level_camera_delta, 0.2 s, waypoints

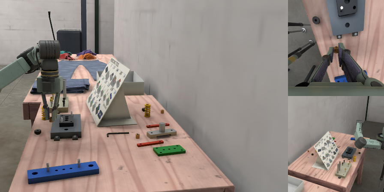R -337 386 1154, -1 100 -1, 100 1 3, 13. Base. Camera 497, 1 25 97, 100 -4 0

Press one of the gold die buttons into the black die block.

R510492553501500500496 B500500500
